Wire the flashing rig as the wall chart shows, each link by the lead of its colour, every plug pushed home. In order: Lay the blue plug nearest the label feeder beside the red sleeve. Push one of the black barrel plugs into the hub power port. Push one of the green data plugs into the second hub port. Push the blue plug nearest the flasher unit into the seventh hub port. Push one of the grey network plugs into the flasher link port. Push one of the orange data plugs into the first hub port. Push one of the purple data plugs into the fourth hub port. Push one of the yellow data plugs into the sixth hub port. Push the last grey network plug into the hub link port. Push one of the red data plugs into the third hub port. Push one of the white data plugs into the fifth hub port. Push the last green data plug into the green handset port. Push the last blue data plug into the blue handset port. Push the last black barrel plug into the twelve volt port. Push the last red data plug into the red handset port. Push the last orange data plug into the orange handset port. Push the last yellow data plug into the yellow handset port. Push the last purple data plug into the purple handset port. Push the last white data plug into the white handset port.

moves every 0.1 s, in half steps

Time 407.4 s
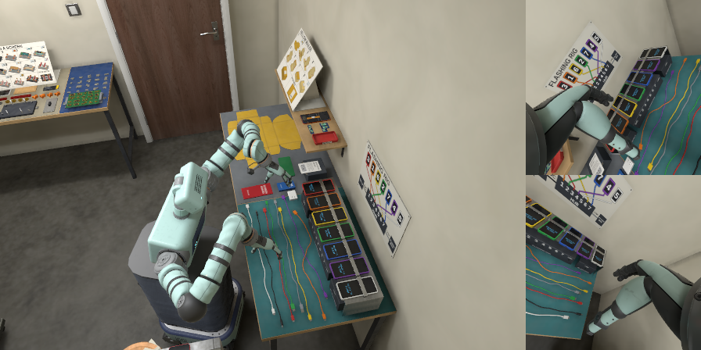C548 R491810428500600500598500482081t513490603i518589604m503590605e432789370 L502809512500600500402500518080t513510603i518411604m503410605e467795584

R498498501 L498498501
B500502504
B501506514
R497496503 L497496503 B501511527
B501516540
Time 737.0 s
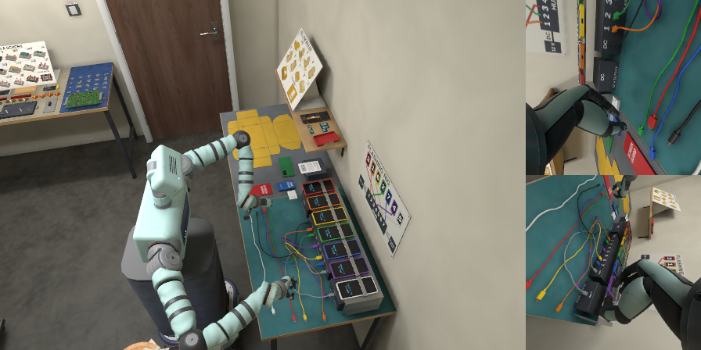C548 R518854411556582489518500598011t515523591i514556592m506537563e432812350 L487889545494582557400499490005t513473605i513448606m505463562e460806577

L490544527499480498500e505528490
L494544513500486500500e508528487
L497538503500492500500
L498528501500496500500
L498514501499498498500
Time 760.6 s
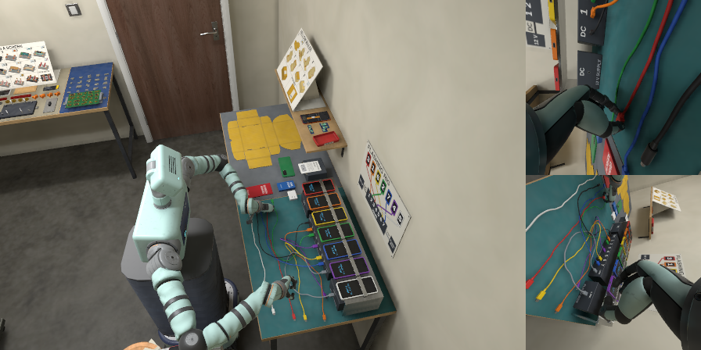C548 R518854411556582489518500598011t515523591i514556592m506537563e432812350 L490907550499584555400502495001t510471604i519449606m505463557e429854588

L497480499500504500500t505481493i498520491m500500497
L499468496500508500500t507484494i498517493
L498458494501514502500t508490497i499511496m500500498
L497452492501522502500t508491498i499509497m500499498e508462523
L499448490500528500500e508452529
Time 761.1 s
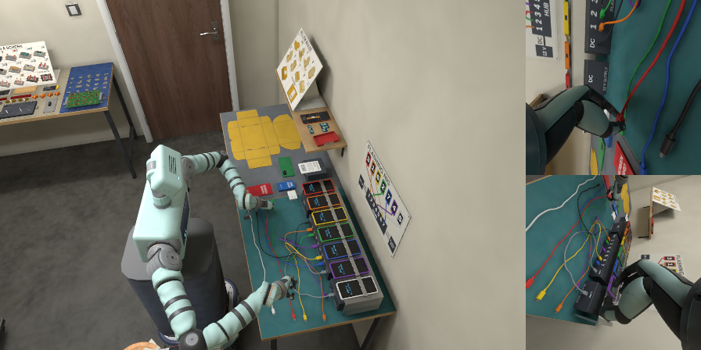C548 R518854411556582489518500598011t515523591i514556592m506537563e432812350 L490898548505584554400501507004t513473605i513449605m505463554e430849591

L498446488498532501500t502488496
L499444485501534502500t500486495i502512496
L506448481501536502500t500484494i502514495
L512454474500536500500t500483494i502516494
L521464465500536500500t501482493i503518493
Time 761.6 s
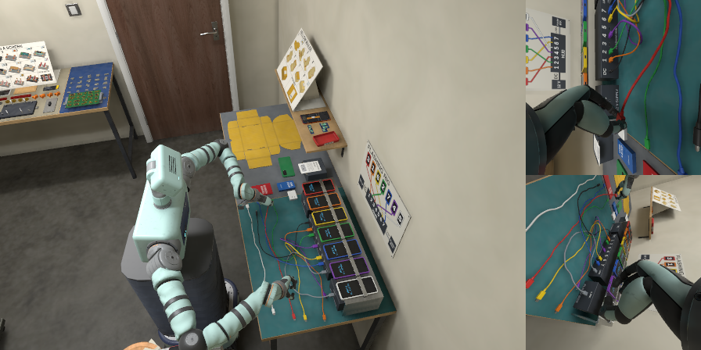C548 R518854411556582489518500598011t515523591i514556592m506537563e432812350 L492884543522584550408501539003t514472604i513449605m505462553e431836598

L533476454499536503500t501480492i504520492
L546488443498536501500
L554496436500536500500t501480492
L557500433500536500500
L558500430497536499500
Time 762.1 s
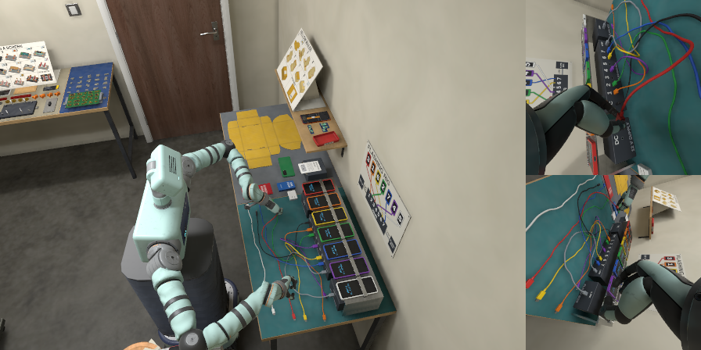C548 R518855411556582489518500598011t515523591i514556592m506537563e432812350 L506882527537584540427499568003t513471604i513449605m505462553e441835591

L558502430497536499500e549494459
L559502432498536501500
L559502432498536501500
L557504433499536498500
L555512440499534498500
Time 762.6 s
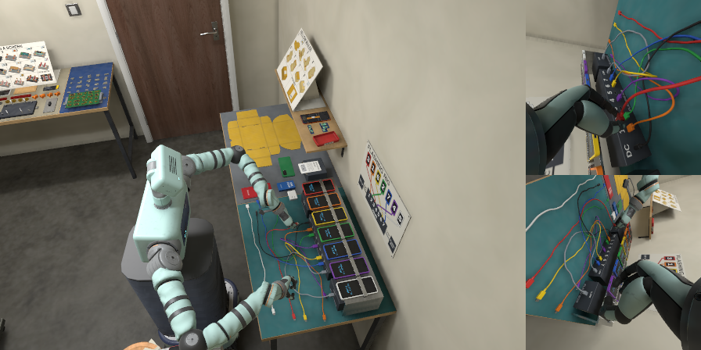C548 R518855411556582489518500598011t515523591i514556592m506537563e432812350 L523883507548584525454499589003t513471604i513449605m505462553e454832579

L552520450499532498500
L545530460501528496500
L539538471500522494500
L532542482500518494500
L527542492501512496500
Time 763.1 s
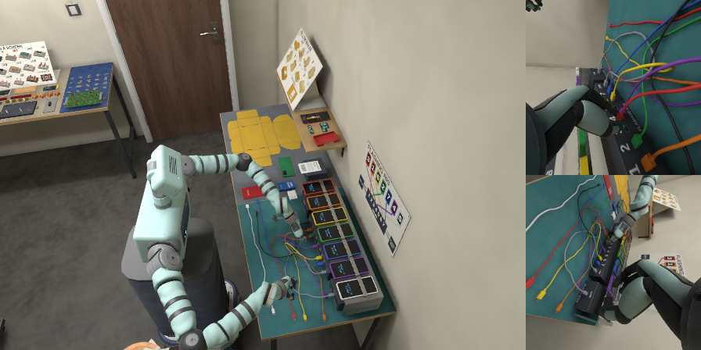C548 R518855411556582489518500598011t515523591i514556592m506537563e432812350 L536892496556582513477500597003t512471604i513449605m505462553e462833566

L520532497499508498500
L513522500499504498500
L505512502t501484494i503518493
L501506502t500490497i502512496m500500499
Lt500492498i501510497
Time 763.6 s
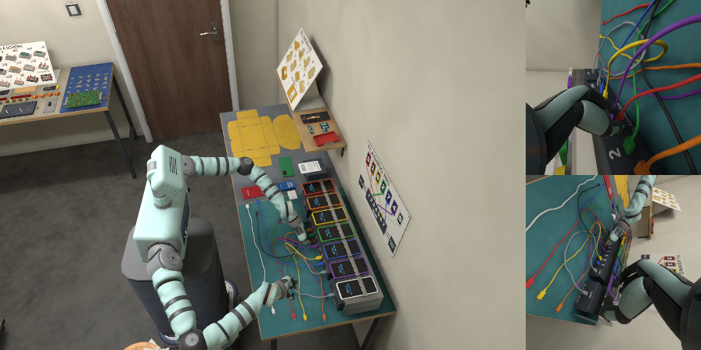C548 R518855411556582489518500598011t515523591i514556592m506537563e432812350 L540898496558581511481500598003t511472604i514449606m505462553e464834561

hold
hold
Lt503490497
hold
L499498504496496506500
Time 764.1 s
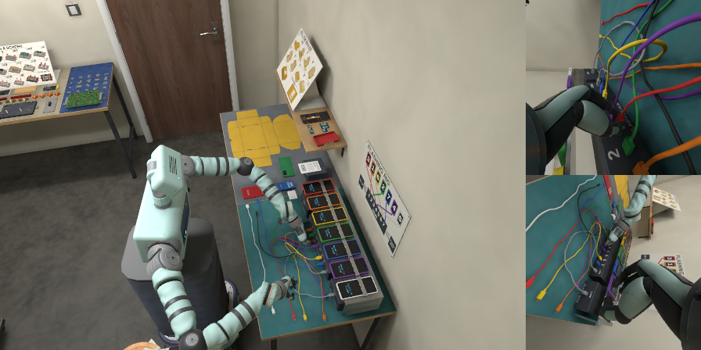C548 R518855411556582489518500598011t515523591i514556592m506537563e432812350 L540899496558581511481500598004t511473605i513449605m505462552e464834561

L500498506491494512500
L501496504493496509500
L503496503
L501496504503504501500
L501496504507508502500
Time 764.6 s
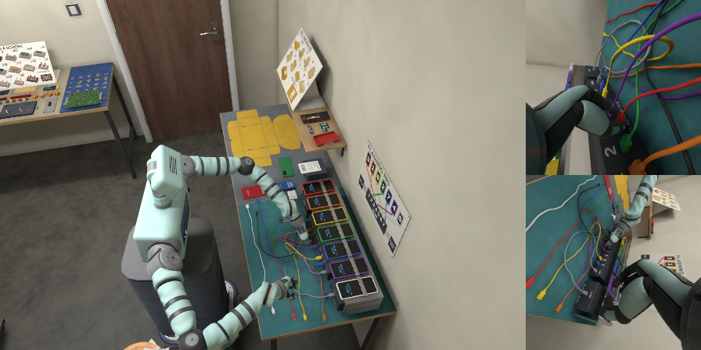C548 R518855411556582489518500598011t515523591i514556592m506537563e432812350 L541899497552585509479503598004t512473605i513449605m505462552e465831560

L503496503507510502500e507490485
L503498503506510500500t500488496i502512496
L501496504504506501500t500486495i502514495
Lt500484494i503516494
Lt500482494i503517493
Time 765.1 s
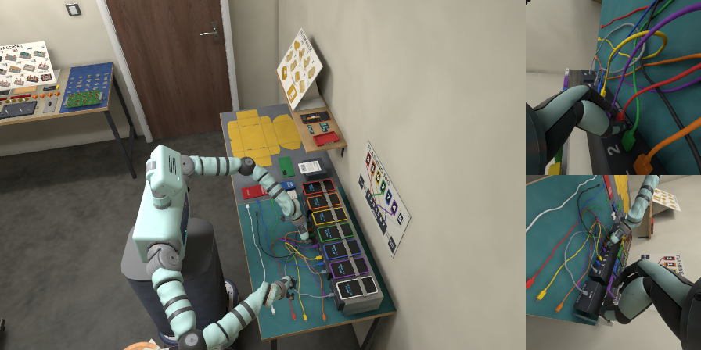C548 R517855411556582489518500598011t515523591i514556592m506537563e432812350 L542899497552585509486498599004t513472604i513449605m505462552e466830558

Lt501481493i504519492
Lt501476490i504523489m500500501
L501498502502502499500t502471486i502527485
L500498500504506501500t507475489i497524488
L503496501504506501500t511473488i502526486
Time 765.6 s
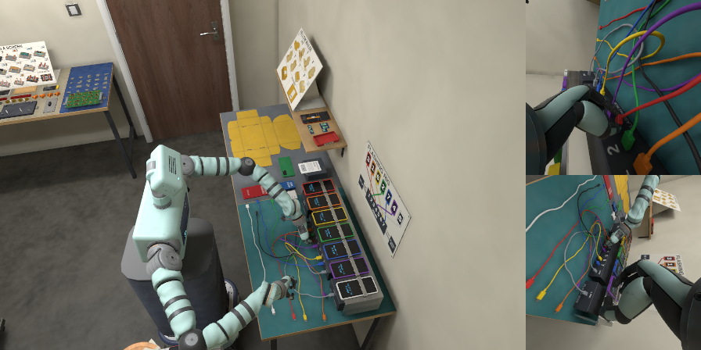C548 R517854411556582489518500598011t515523591i514556592m506537563e432812350 L542899497552585510488496599001t505471603i515451605m505462553e466830557

L508498504502504499500t513471486
hold
L508498506
L509500507
L509500507t513469485
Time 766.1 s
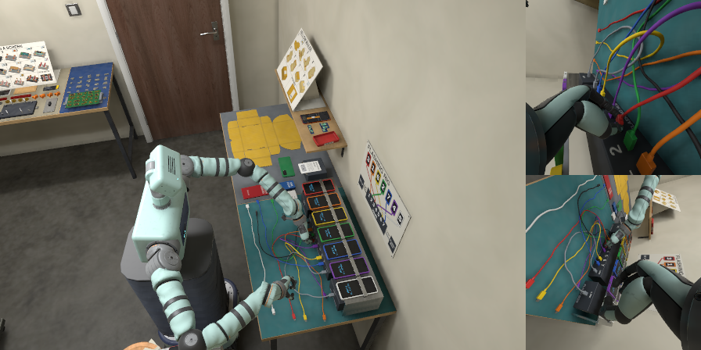C548 R517854411556582489518500598011t515523591i514556592m506537563e433812350 L542899497552585509490495599003t507473604i514452605m505462553e466831557

L512500509
hold
L512500509
L510500505t504467484i505524487
hold
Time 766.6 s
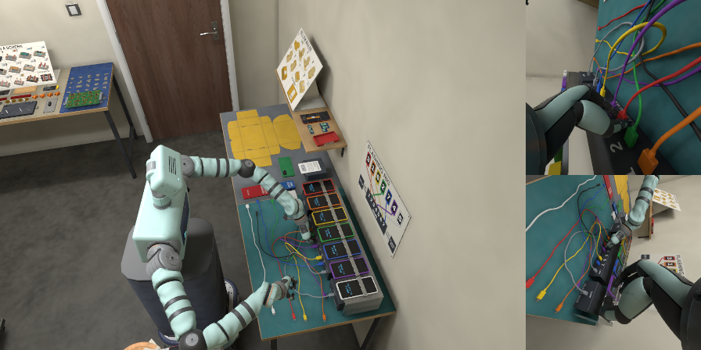C548 R518855411556582489518500598011t515523591i514556592m506537563e433812350 L544899497552585509490495599003t518472605i513451605m505462553e466832556

L505498509
L507500508t500471486i506527486
hold
L507500508t498473486i506529485
hold
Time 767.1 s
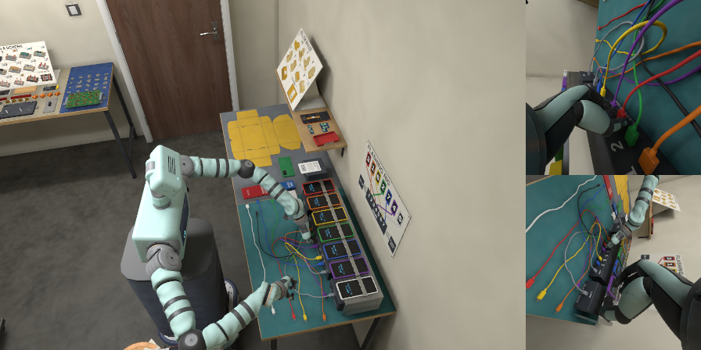C548 R517854411556582489518500598011t515523591i514556592m506537563e433812350 L544898497552585509490495599002t518470604i513449605m505462553e466832555

hold
L507500508
L509500507t497473487
hold
L510502509
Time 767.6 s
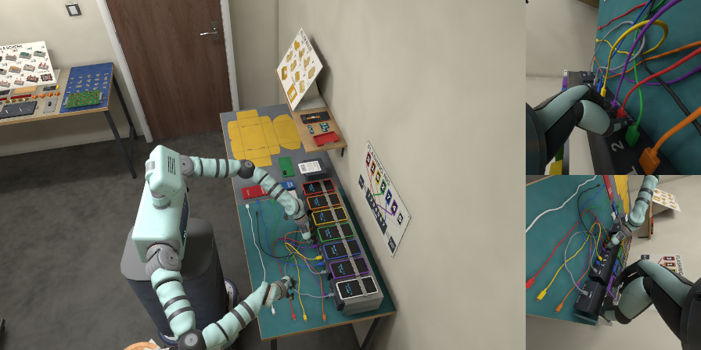C548 R517854411557582489518500598011t515523591i514556592m506537563e433812350 L544898497552585509490495599002t518470604i513449605m505462553e466832555

L512502509t495473487
L512500510
L509500507
L509500507
hold
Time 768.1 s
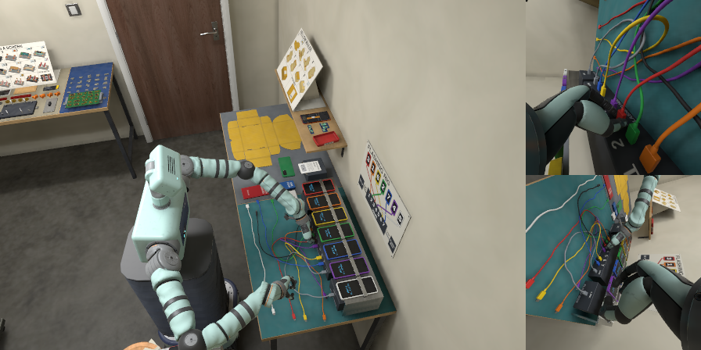C548 R517854411557582489518500598011t515523591i514556592m506537563e433812350 L545898497552585509490495599002t517470604i513449605m505462553e466833554

Lt495473486i506530484
hold
hold
L503500508t494473487
L498500505t498479491i504524489
Lt498493498i501509498
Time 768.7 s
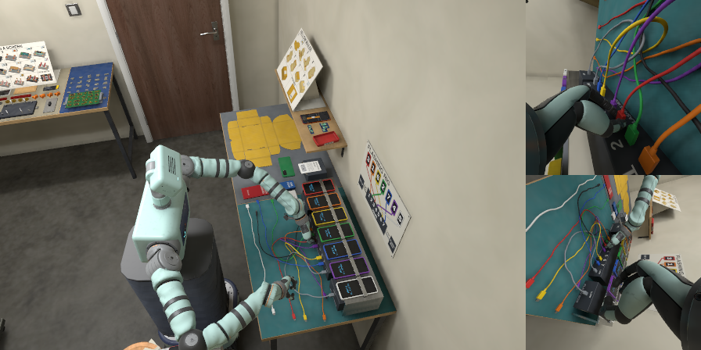C548 R518855411556582489518500598011t515523591i514556592m506537563e433813350 L545899497552585509490495599002t516471604i513449605m505462553e466832555

Lt501500500i500499500
Lt501501500
Lt500502500i500499500
Lt500503500i500499500
Lt500504500i500497500
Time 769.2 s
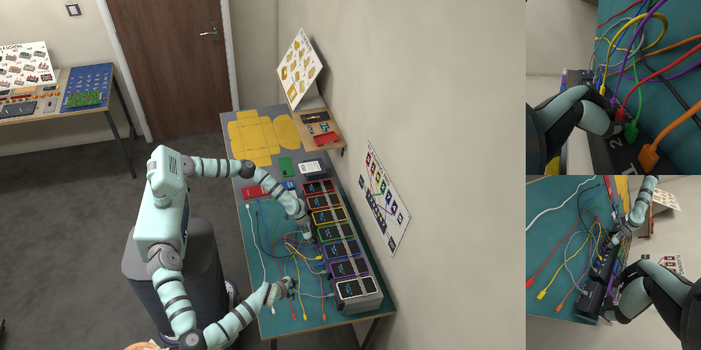C548 R518855411556582489518500598011t515523591i514556592m506537563e432812350 L545899498552585509490495599007t517473604i513445606m505462553e466832555

Li500497499
Lt500504500i500498499
hold
Lt500504500
Lt500505500
hold
Lt501506501i500499501
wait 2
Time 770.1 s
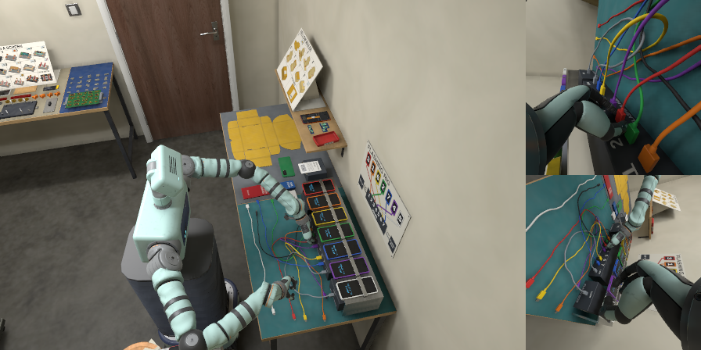C548 R518855411556582489518500598011t515523591i514556592m506537563e432812350 L545899498552585510490495599009t517475603i513444605m505462553e466832555

L494494502
L491486503t501506502
L485474501502498499500
L478462499502494499500i500501500e509454518
L464446496500490500500t500502500e508434527
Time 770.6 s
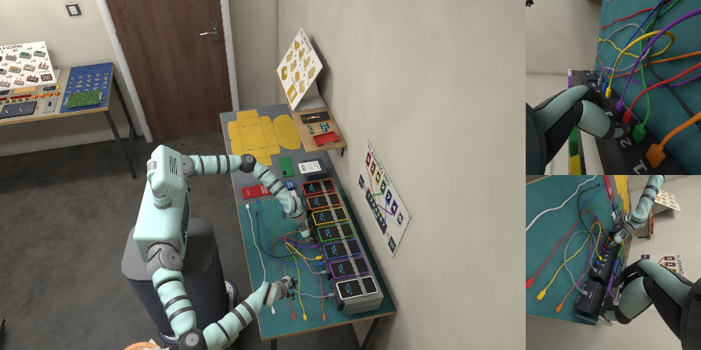C548 R518855411556582489518500598011t515523591i514556592m506537563e432812350 L542893498552584512486494599014t518480605i513443606m505462553e467826559

L452438496498486501500t498499500m500501504
L441444502498480501500t497498500m500500505
L434454513500474500500t496498500m500500505
L436468529500468500500m500500504
L438482541500466500500i499499500m500499503
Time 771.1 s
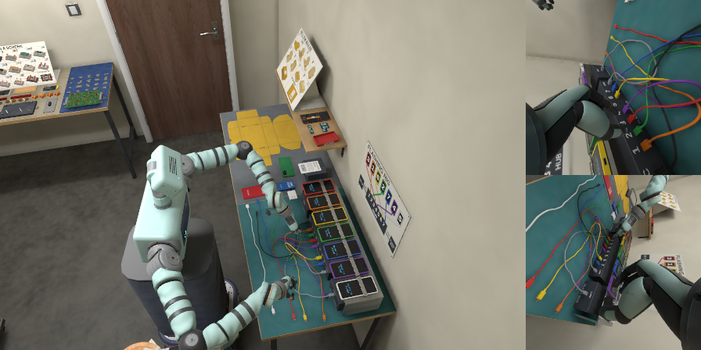C548 R518855411556582489518500598011t515523591i514556592m506537563e432812350 L526881502548584524463495593012t514478605i513444606m505463559e463817572

L438494547500464500500t499500500m500500502
L438500552500462500500i500499500m500500502
L438500552499464498500
L438498552499464498500t500501500
L438500552502462499500m500500501
